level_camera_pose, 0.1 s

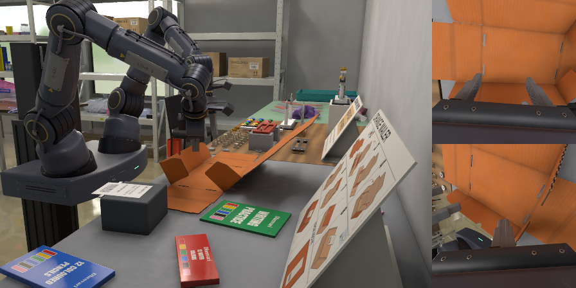R -56 254 1012, -2 85 52, 5 52 -85, 0. L -21 253 1184, 15 98 -16, -37 -9 -92, 81. Base. Camera 1195, 0 24 97, 100 -1 0
R486564503498585552505552415000 L495563546515598484463491408081 B500500500

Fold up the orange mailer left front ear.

R487562504494589545518545413040 L493562559501597474461477411049
